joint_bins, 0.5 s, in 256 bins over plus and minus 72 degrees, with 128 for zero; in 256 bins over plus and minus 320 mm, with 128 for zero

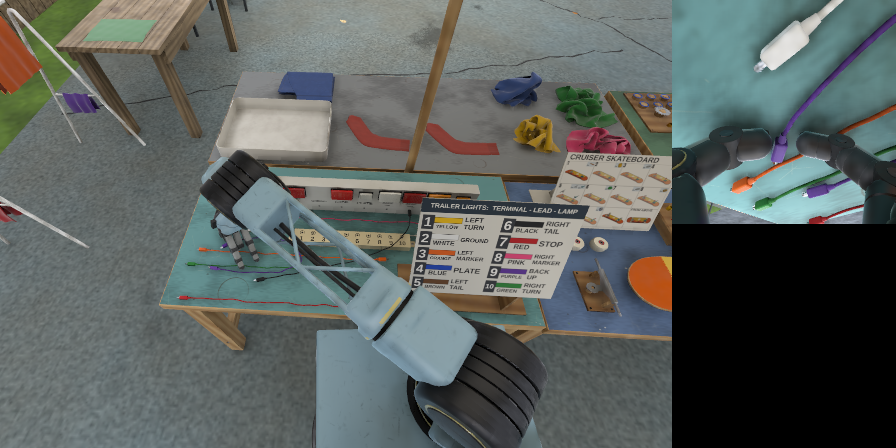R joints -49 82 -16 60 46 49 150, 627 588 854, -22 19 -96, -74 -67 3, 20, tips 0 -23 157, 30 125 156, 0 21 160, -30 123 158. Torso joints 770. Base. Head -2 57. Camera 10 201 1909, 55 -2 -83, -3 -100 0

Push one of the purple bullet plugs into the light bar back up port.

128 128 128 128 128 128 128 14 128 129 128 128 128 128 128 126 128 128 128 128 128 128 128 128 128 128
